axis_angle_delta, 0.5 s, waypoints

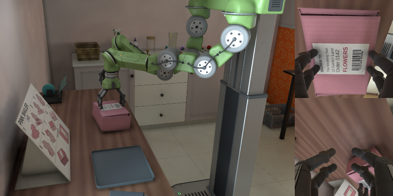R 559 -345 955, 33 7 -94, -79 56 -24, 30, tips 18 -23 146, 18 23 146, -18 23 147, -18 -23 147. L 560 -149 904, 1 0 -100, -99 -13 -1, 101, tips 18 57 147, 18 -60 147, -18 -59 147, -18 59 147. Base. Camera 731 1233 1475, -24 -90 -36, -97 25 2

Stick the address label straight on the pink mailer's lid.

right position: 0.0 0.1 0.0; thumb: 0.0 0.0 0.0; index: 0.0 0.0 0.0; middle: 0.0 0.0 0.0; ring: 0.0 0.0 0.0
left position: 0.8 0.1 -1.8; rotation: -0.37 -0.92 0.10 0.1; gripper: 8.6; thumb: 0.0 -1.6 0.0; index: 0.0 2.7 0.1; middle: 0.0 2.6 0.1; ring: 0.0 -2.7 0.0
base: 0.0 0.0 0.0
